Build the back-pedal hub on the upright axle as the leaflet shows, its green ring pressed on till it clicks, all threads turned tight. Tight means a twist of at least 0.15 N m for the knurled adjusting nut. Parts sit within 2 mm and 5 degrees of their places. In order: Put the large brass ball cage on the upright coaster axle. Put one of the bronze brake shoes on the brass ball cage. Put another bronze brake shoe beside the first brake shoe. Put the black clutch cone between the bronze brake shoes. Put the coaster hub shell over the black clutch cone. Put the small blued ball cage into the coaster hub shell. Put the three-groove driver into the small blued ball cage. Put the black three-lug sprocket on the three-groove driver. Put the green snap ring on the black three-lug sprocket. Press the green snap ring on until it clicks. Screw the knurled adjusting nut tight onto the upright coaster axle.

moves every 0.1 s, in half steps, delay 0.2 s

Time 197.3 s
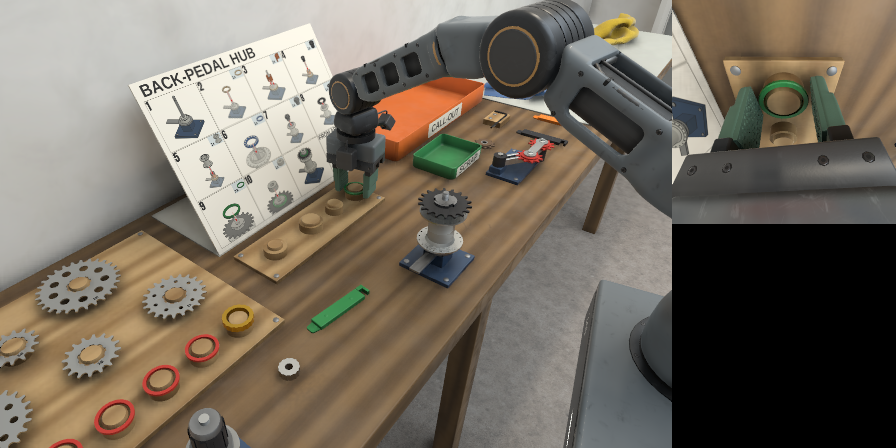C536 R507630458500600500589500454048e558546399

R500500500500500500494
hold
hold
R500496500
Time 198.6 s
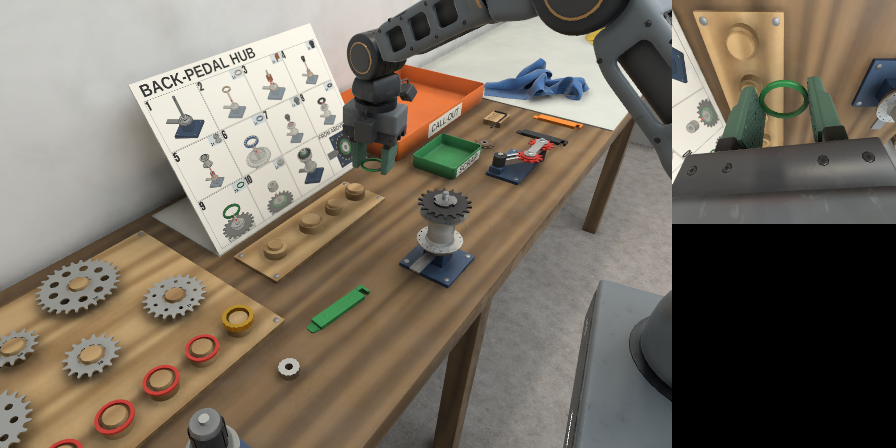C536 R516610445500600501589500454043e565526389

R556458419
R557464416
R556472415
R555488417
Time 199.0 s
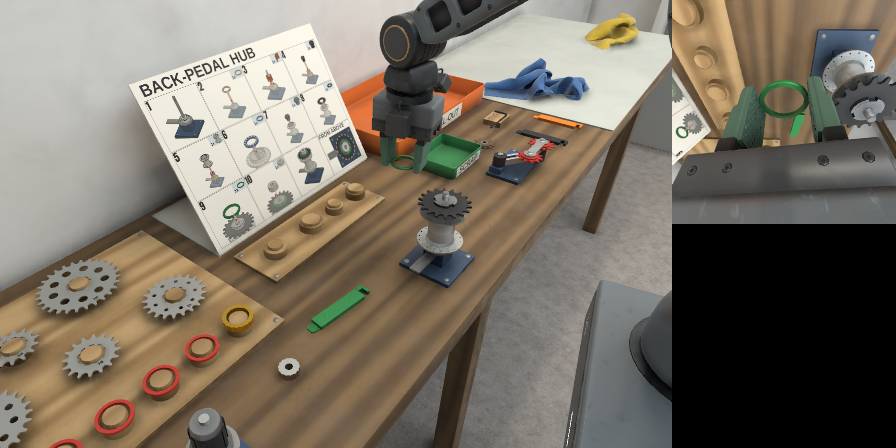C536 R527600428500600501589500454043e576511375

R549506425
R533526452
R515538476
R504530494
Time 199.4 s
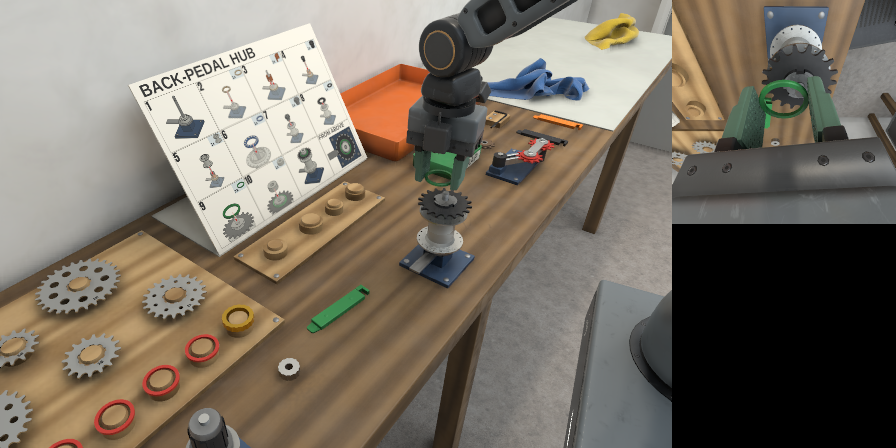C536 R538599412500600501589500455043e587503362

hold
hold
hold
R501502497
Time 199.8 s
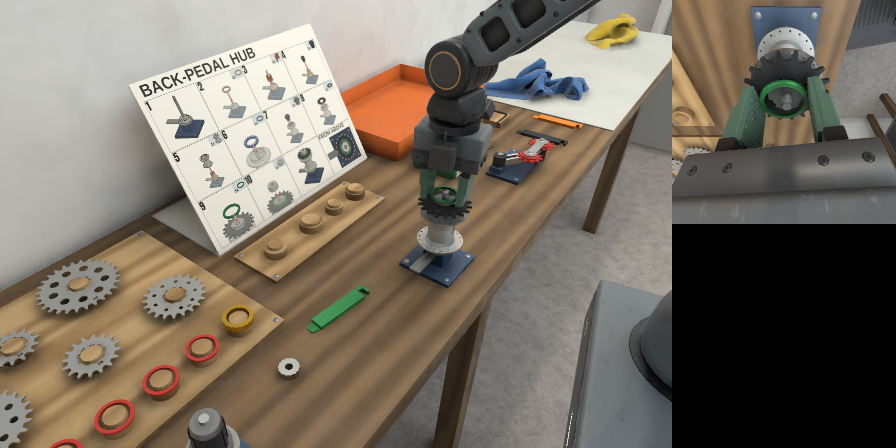C536 R539604411500600500589500455043e586503362

R501504497
R501510497
R500514500
R500510500
R500504500
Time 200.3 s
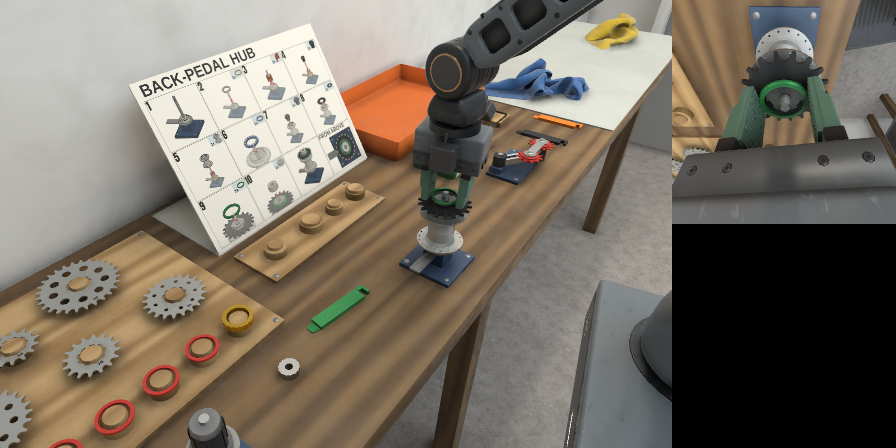C536 R539604410500600500589500455043e586503362

hold
hold
R500502500500500500510
R500502500500500500505
hold
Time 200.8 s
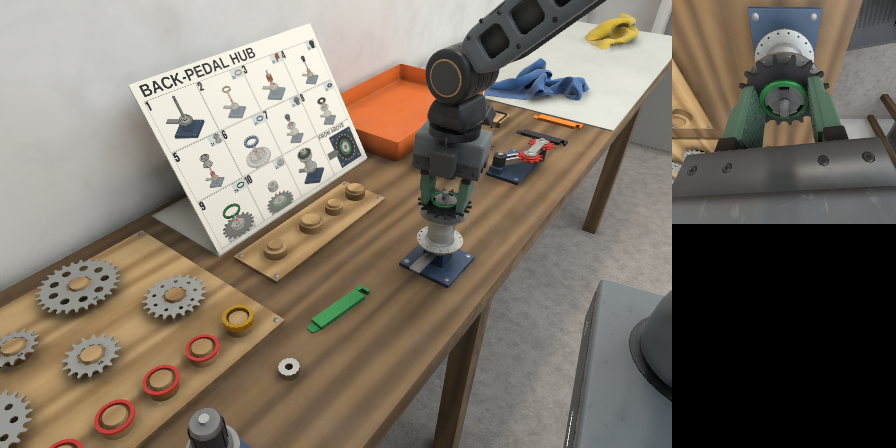C536 R540606410500600500589500455043e586503363

hold
R502496499
R500488500
R500484500500500500490
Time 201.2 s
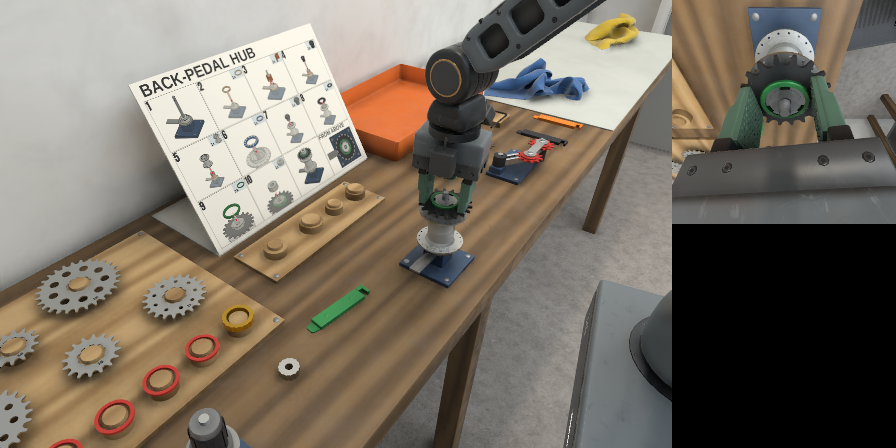C536 R539606410500600500589500455048e586503363

hold
hold
hold
R500506500
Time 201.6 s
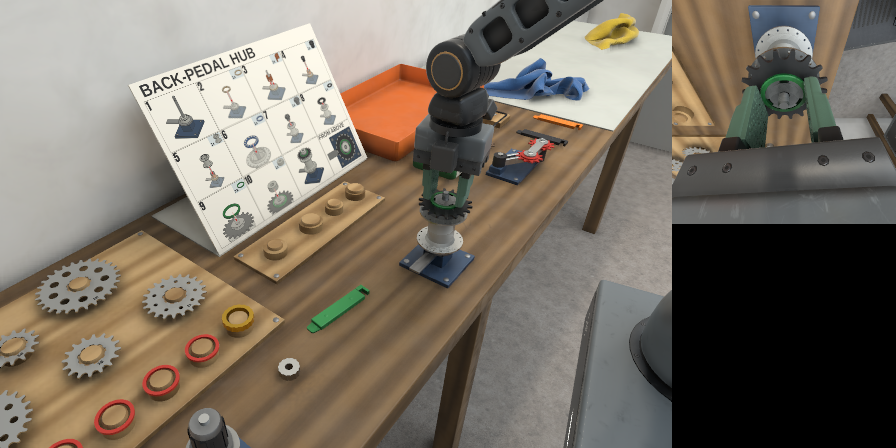C536 R540604410500600500589500455038e587503362

R500516500
R500522500
R500528500
R500532500
hold
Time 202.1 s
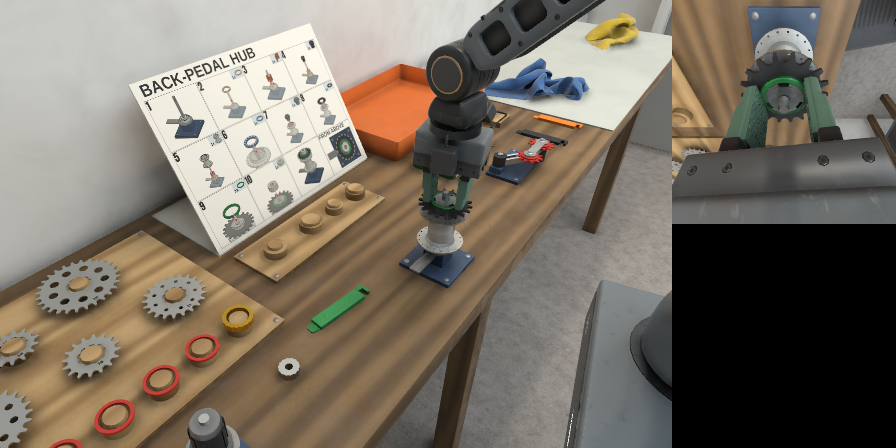C536 R540605410500600500589500455038e586503362

R500522500
R500502500
R500492500498500501510
hold
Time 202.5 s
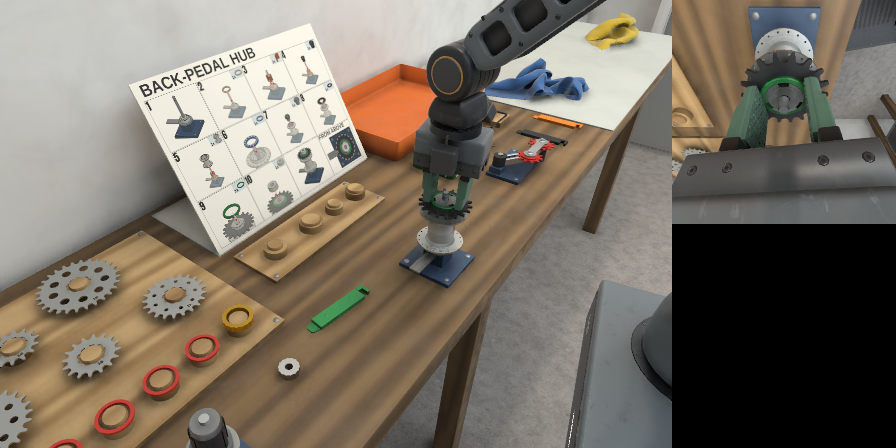C536 R540605410500600500589500455038e586503362

R501494502
hold
hold
hold
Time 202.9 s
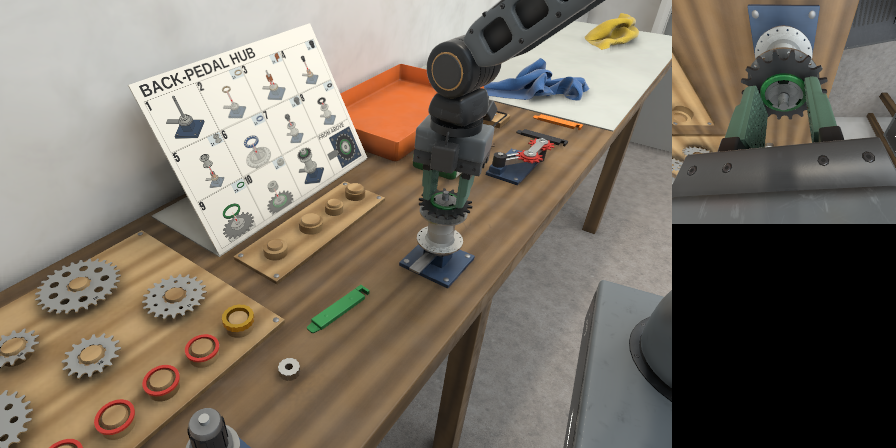C536 R540604410500600500589500455043e587503362

R500504500
R500512500
R500516500500500500483
hold
